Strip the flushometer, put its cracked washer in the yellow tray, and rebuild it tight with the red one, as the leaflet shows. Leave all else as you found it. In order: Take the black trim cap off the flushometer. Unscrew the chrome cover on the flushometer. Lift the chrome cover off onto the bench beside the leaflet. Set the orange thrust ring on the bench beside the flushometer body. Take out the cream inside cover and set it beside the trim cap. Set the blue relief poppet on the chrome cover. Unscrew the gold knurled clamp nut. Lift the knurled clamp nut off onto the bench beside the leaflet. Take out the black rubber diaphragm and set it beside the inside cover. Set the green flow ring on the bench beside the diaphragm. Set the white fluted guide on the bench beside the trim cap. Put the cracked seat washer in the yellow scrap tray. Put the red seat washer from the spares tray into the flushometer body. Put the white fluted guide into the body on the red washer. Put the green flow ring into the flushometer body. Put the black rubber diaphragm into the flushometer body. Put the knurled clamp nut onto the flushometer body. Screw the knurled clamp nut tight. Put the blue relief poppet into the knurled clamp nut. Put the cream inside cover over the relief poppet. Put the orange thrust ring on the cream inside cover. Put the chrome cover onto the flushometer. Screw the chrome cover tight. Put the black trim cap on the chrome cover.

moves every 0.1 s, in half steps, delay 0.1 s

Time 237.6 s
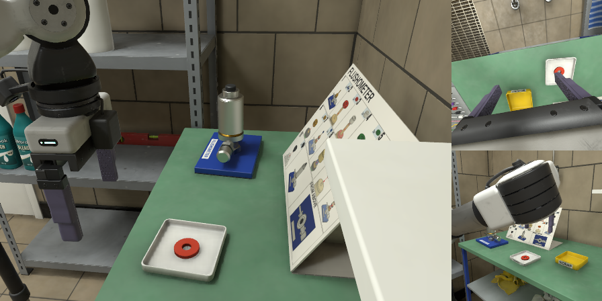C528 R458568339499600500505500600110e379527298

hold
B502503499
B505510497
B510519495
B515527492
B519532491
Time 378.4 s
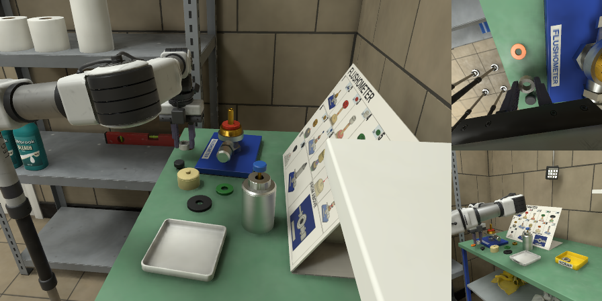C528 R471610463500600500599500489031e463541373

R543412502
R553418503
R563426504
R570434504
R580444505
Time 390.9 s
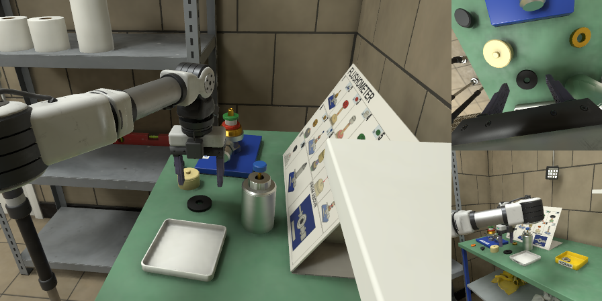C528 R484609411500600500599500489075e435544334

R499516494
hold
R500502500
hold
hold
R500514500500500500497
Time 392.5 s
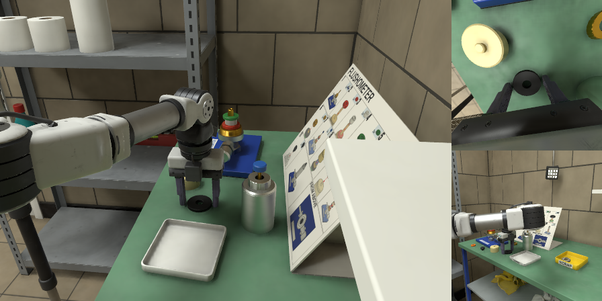C528 R484620408500600500599500489064e435549333

hold
R500500500500500500497
hold
R500500500500500500497
hold
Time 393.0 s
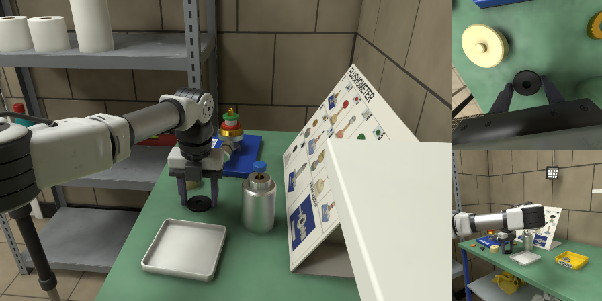C528 R484620408500600500599500489058e435549333

R500500500500500500497
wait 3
R500494500
R501484502
R505460511
R508434525
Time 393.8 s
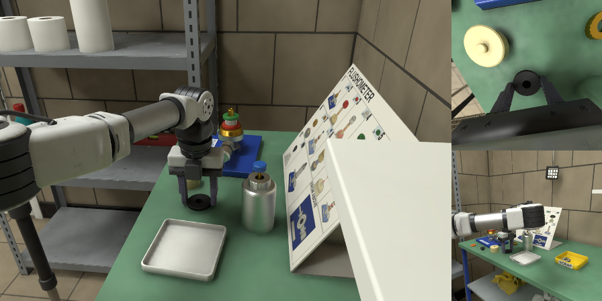C528 R484618409500600500599500489054e434548333

R515422547
R521422565
R526428578
R528434581
R530440587
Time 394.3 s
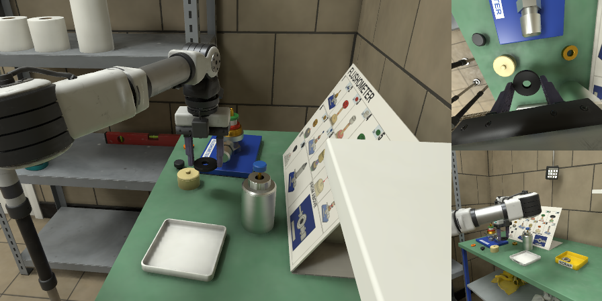C528 R488599422500600500599500489054e443538343

R530444592
R531448593
R532454595
R533460597
R534468594
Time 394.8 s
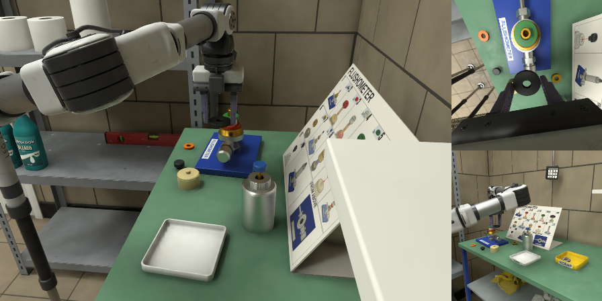C528 R496584447500600500599500489054e456531365

R527484579
R518502557
R511518530
R505524509
R502522499
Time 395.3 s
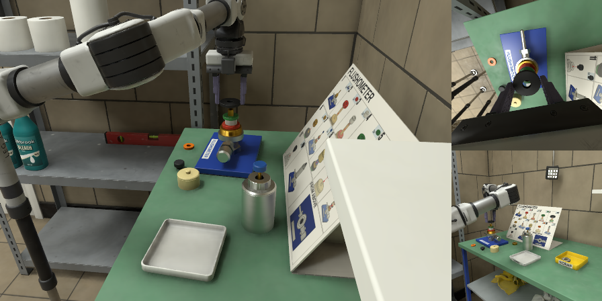C528 R502582465500600499599500489054e463530384

R500516500
R500508500
hold
hold
hold
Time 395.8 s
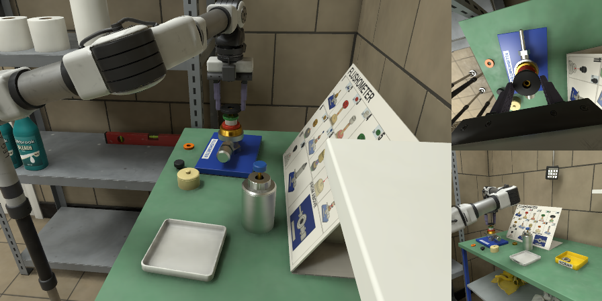C528 R502585465500600500599500489054e463532383

R500516500
R500528500
R500522500
hold
hold
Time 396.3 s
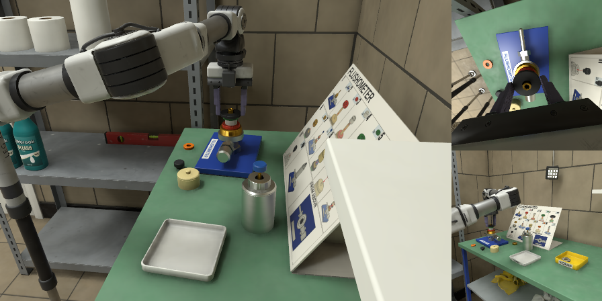C528 R502589465500600500599500489055e464533383

R500502500500500500517
hold
hold
hold
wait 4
R500482500
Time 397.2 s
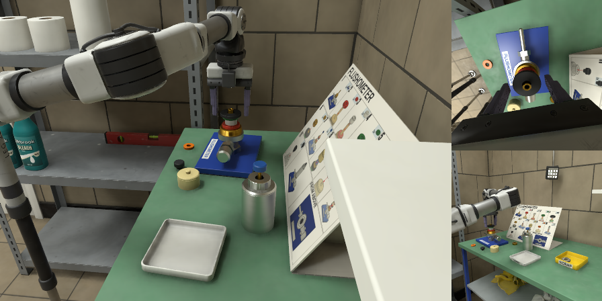C528 R502589465500600500599500489072e464533383

R502466496500500500497
R509466476
R516480453
R525500429
R531520413
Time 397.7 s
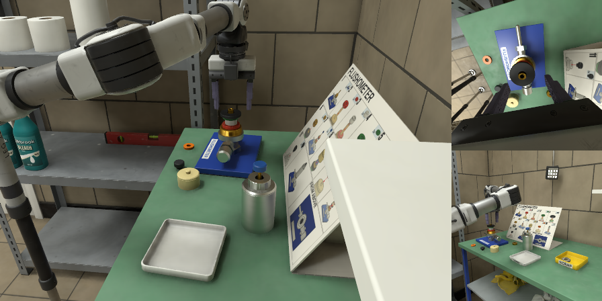C528 R504583460500600500599500489072e462531380

R535534407500500500497
R533542408
R531550413500500500497
R530558419
R528570427499500498497
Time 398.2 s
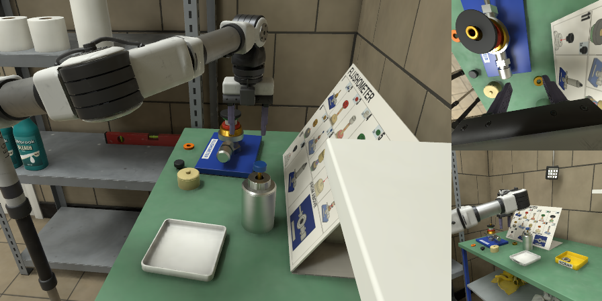C528 R513592436500600500599500489063e458536364

R521576438
R513570459
R508558479
R503538493
R502518499
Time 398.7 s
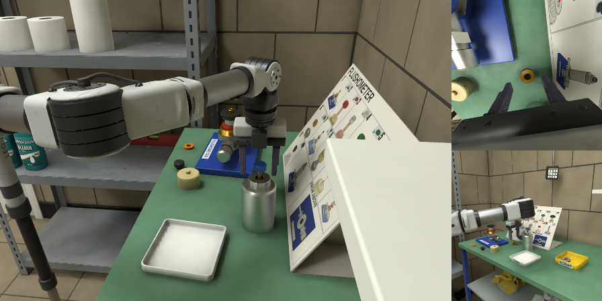C528 R518610423500600500599500489060e455546357

R500506500500500500497
R500502500500500500497
R500500500500500500497
R500500500500500500497
hold
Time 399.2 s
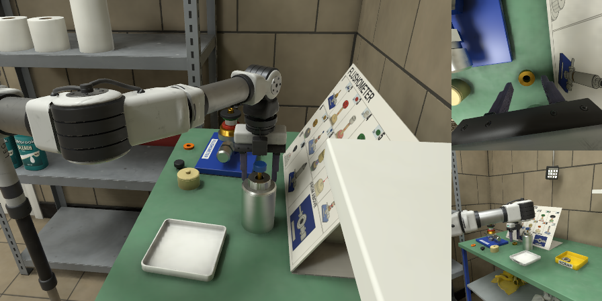C528 R518613422500600500599500489057e455547356

hold
R500518500
R500534500
R500534500
R500524500
hold
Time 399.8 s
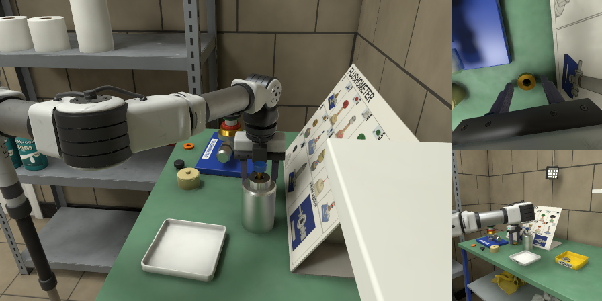C528 R518618422500600500599500489057e456549356

R501504502
hold
R500500500500500500469
hold
hold
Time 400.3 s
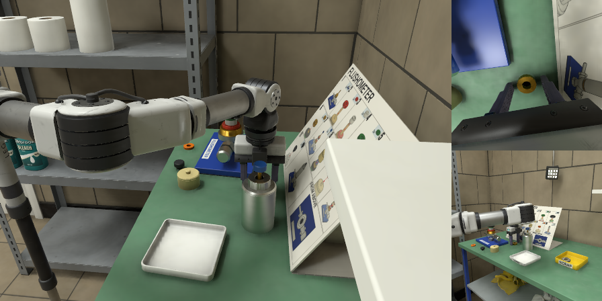C528 R518620422500600500599500489057e456550357

hold
hold
hold
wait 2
R500494500
R498486501500496500500
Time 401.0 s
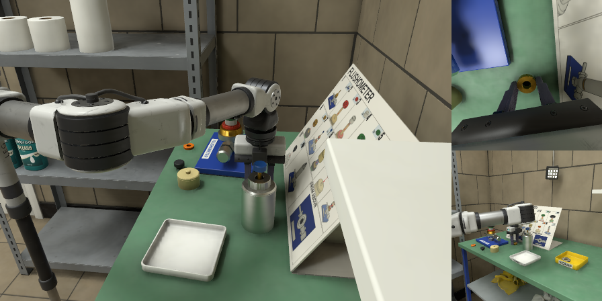C528 R518620422500600500599500489037e456550357

R496462509500470500500e503492505
R492442521500440500500
R485428537498418501500
R482424551497408499500
R480426559499406498500
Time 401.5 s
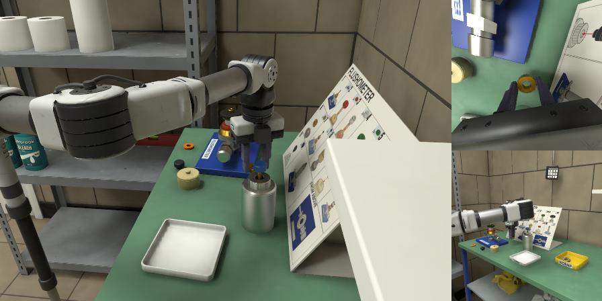C528 R516606428500600500593500536037e456546358

R477428563500404500500
R476432564498404501500
R476436568498404501500
R474440572500404500500
R472442573500404500500
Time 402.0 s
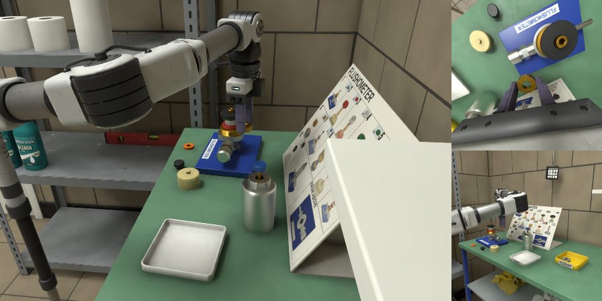C528 R510588446500600500530500595037e460539368

R473450575499406498500
R473462575499410498500
R478488560500424500500
R486512539500444500500
R495528519500470500500
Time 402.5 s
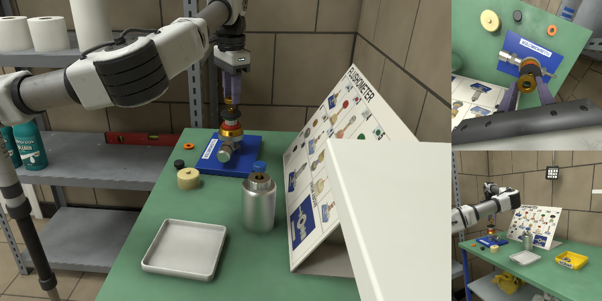C528 R503579463500600500454500589037e464536382

R499528505500490500500
R498522501
R500514500
R500508500
hold
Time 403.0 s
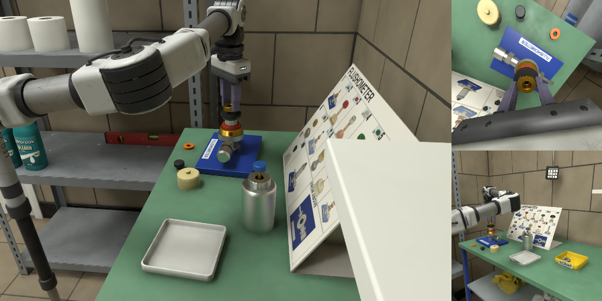C528 R502585465500600500446500584037e465539383

hold
R500500500
R500502500500504500500
R500504500500522500500
R500504500500548500500
R500504500500578500500
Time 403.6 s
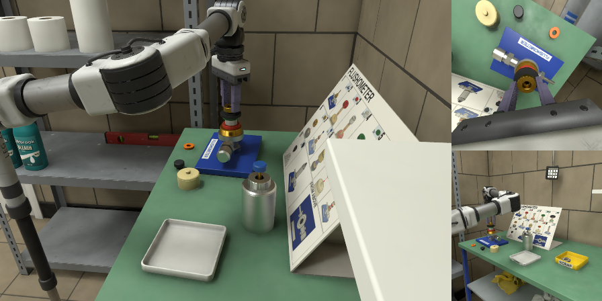C528 R502585465500600500449500586037e465539383

R500504500500600500500
R500504500501610502500
R500504500503612501500
R500504500503612501500
R500504500503614501500
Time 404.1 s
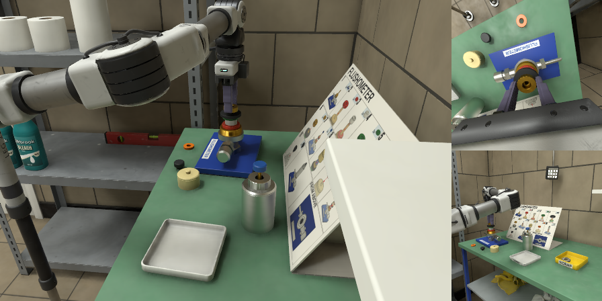C528 R502585465500600499537501593037e464536383

R500504500503614501500
R500504500500612500500
R500504500500612500500
R500504500503614501500
R500504500503614501500
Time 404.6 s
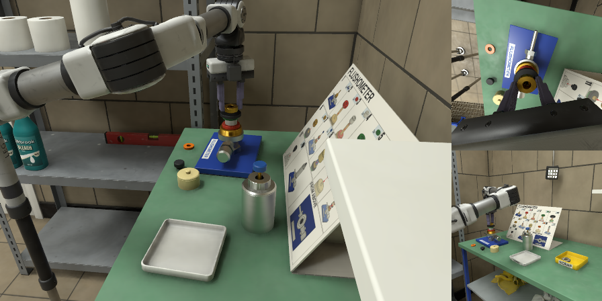C528 R502585465500600499599500516037e463531383

R498504501501614502500
R498504501501612502500
R498504501501612502500e500500500
R498504501501614502500e504512500
R498504501501614502500
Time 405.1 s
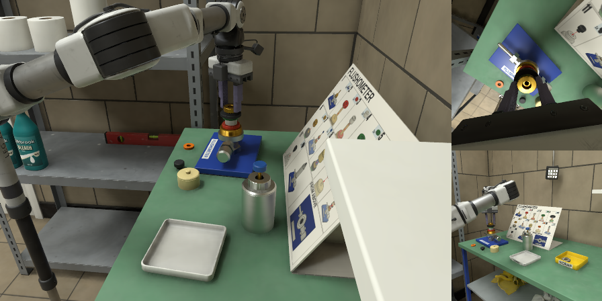C528 R502585465501600500564499423037e462527384

R498504501503612501500e502504499
R498504501503612501500e502510496
R498504501504612502500
R498504501504612502500e501502497
R498504501503612501500e502508496
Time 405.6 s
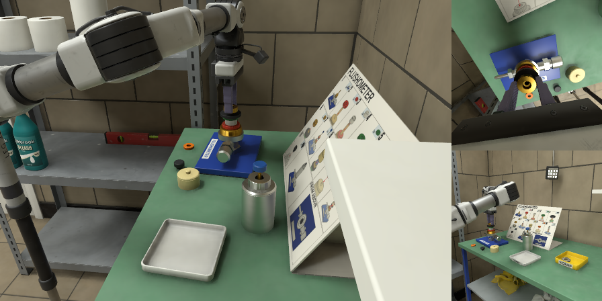C528 R502586465501600499466499406037e462527384

R498504501503612501500
R498504501503614501500
R498504501503606501500
R498504501501566502500
R498504501500524500500
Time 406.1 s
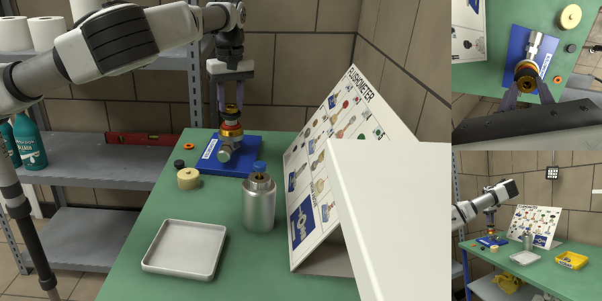C528 R502586465500600499402500480037e461524384

hold
hold
R500500500
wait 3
R500500500500500500513
hold
hold
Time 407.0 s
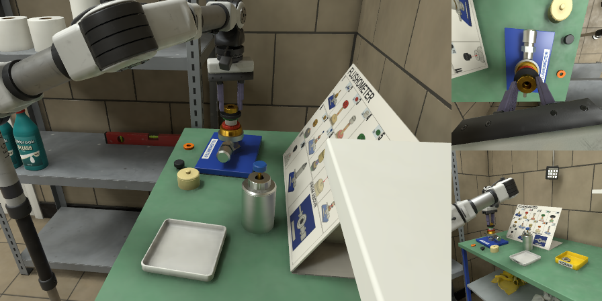C528 R502586465500600499400500490038e460523384

hold
hold
R500500500500488500500
R500500500500470500500
R500500500500440500500
